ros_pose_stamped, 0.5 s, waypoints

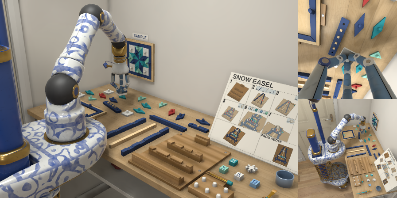R 551 261 96, 1 0 -100, 96 -28 1, 8, tips 0 -12 146, 10 5 147, -11 6 147. Base. Camera -516 -963 696, 67 64 -37, 69 -72 0
pose: {position: {x: 0.5514, y: 0.2606, z: 0.0962}, orientation: {x: 0.799, y: 0.601, z: 0.006, w: 0.002}}
gripper: {position: 0.0078}
thumb: {thumb_x: 0.0000, thumb_y: -0.0115, thumb_z: 0.1465}
index: {index_x: 0.0101, index_y: 0.0055, index_z: 0.1468}
middle: {middle_x: -0.0110, middle_y: 0.0063, middle_z: 0.1467}
base: {forward: 0.0000, left: 0.0000, turn_left: 0.000}

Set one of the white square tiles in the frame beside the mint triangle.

pose: {position: {x: 0.3451, y: 0.2915, z: 0.0960}, orientation: {x: 0.735, y: 0.678, z: 0.003, w: -0.003}}
gripper: {position: 0.0000}
thumb: {thumb_x: 0.0000, thumb_y: -0.0051, thumb_z: 0.1437}
index: {index_x: 0.0008, index_y: 0.0003, index_z: 0.1420}
middle: {middle_x: -0.0018, middle_y: 0.0008, middle_z: 0.1419}
